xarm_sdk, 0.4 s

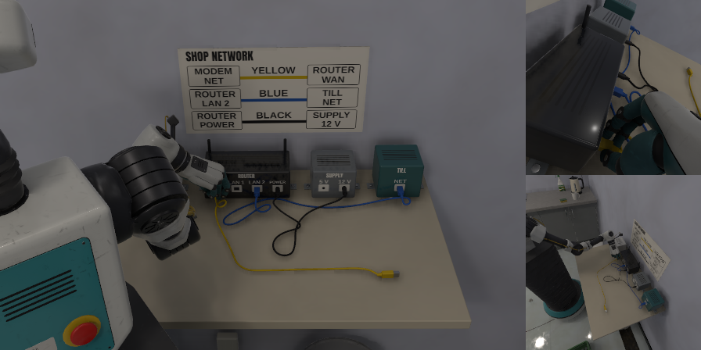R 455 -530 40, 13 -21 -97, -66 -75 7, 7, tips 15 36 124, 24 59 126, 6 57 125, -10 43 56, -22 42 51. Base. Camera -651 56 994, 67 -45 -59, -56 -83 -2
arm.set_servo_cartesian([454.6, -530.3, 40.5, 175.8, -13.5, -40.4])
arm.set_gripper_position(60)
arm.move_thumb(14.7, 36.4, 124.2)
arm.move_index(24.3, 58.9, 125.5)
arm.move_middle(5.6, 57.4, 125.2)
arm.move_ring(-10.0, 43.2, 56.0)
arm.move_little(-22.0, 42.0, 51.1)
base.move(0.0, 0.0, 0.0)

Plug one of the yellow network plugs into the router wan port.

arm.set_servo_cartesian([451.7, -529.3, 45.3, 175.7, -13.3, -40.5])
arm.set_gripper_position(268)
arm.move_thumb(15.1, 23.1, 123.7)
arm.move_index(24.1, 69.7, 125.1)
arm.move_middle(6.7, 68.7, 125.1)
arm.move_ring(-9.9, 40.8, 61.8)
arm.move_little(-21.2, 40.0, 56.6)
